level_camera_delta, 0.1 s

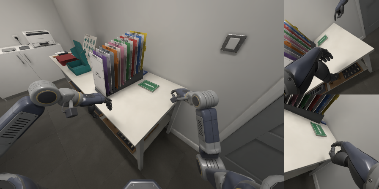R 216 426 423, -1 97 26, -5 -26 97, 0, tips 33 78 95, 29 110 121, 5 40 64, -10 37 59, -22 37 54. L -198 388 307, 7 100 6, -71 9 -70, 56, tips 15 -12 124, 21 -82 126, 4 -82 125, -12 -83 122, -27 -84 109. Base. Head 0 41. Camera 1330, 0 66 75, 100 0 0

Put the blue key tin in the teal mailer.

R500500500500500500500t500500500i500501500m500500500r500500500l500500500 L500500500500500500500t500500500i500500500m500500500l500500500 B523455539
